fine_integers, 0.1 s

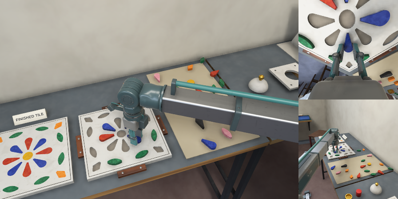R 603 587 33, 0 0 -100, 57 -82 0, 26. Base. Camera 69 776 780, 65 -30 -70, -46 -89 -4
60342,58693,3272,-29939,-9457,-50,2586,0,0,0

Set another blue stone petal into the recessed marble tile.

60342,58692,3173,-29919,-9482,-61,3803,0,2,0
